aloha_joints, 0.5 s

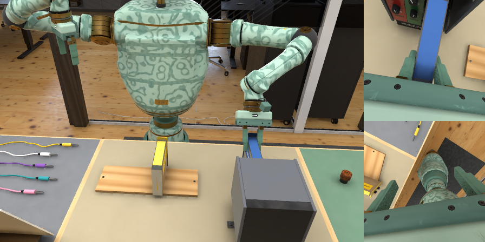R joints 135 74 -88 133 -111 143 -121, 297 -306 354, 1 -1 -100, -76 -64 0, 110. L joints 113 71 -122 123 -144 64 -132, 510 332 139, 56 -1 -83, -2 -100 0, 32. Torso joints 356. Base. Camera 1268 128 757, -82 -3 -56, -4 100 1
[1.975, 1.246, -2.130, 2.151, -2.519, 1.113, -2.311, 0.29, 2.365, 1.295, -1.542, 2.314, -1.937, 2.494, -2.118, 1.00, 0.356, 0.000, 0.000, 0.000]

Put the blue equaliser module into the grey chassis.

[1.978, 1.077, -2.091, 1.891, -2.262, 1.076, -2.465, 0.20, 2.363, 1.298, -1.543, 2.316, -1.937, 2.492, -2.117, 1.00, 0.357, 0.000, 0.000, -0.001]
